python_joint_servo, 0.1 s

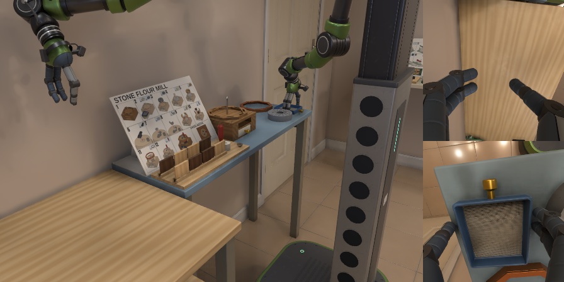R joints 32 5 67 -41 -57 -102, 409 -492 840, 0 0 -100, 2 100 0, 113, tips 0 -65 145, 12 64 146, -12 64 146. L joints 42 65 19 -28 -113 -46, 529 682 1154, 0 0 -100, -100 0 0, 46, tips 0 32 146, 12 -31 146, -12 -31 146. Torso joints 834. Base. Camera -346 1155 1387, 58 -72 -38, -79 -61 -3
right.servo_j([0.551, 0.087, 1.170, -0.724, -0.992, -1.773])
right.gripper.move(0.113)
right.move_thumb(0.000, -0.065, 0.145)
right.move_index(0.012, 0.064, 0.146)
right.move_middle(-0.012, 0.064, 0.146)
left.servo_j([0.729, 1.138, 0.328, -0.484, -1.980, -0.806])
left.gripper.move(0.046)
left.move_thumb(0.000, 0.032, 0.146)
left.move_index(0.012, -0.031, 0.146)
left.move_middle(-0.012, -0.031, 0.146)
torso.move(0.834)
base.move(0.000, 0.000, 0.000)

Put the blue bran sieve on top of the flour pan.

right.servo_j([0.551, 0.088, 1.168, -0.724, -0.991, -1.773])
right.gripper.move(0.104)
right.move_thumb(0.000, -0.059, 0.145)
right.move_index(0.012, 0.058, 0.146)
right.move_middle(-0.012, 0.059, 0.146)
left.servo_j([0.729, 1.138, 0.329, -0.484, -1.981, -0.806])
left.move_index(0.012, -0.031, 0.147)
left.move_middle(-0.012, -0.031, 0.147)
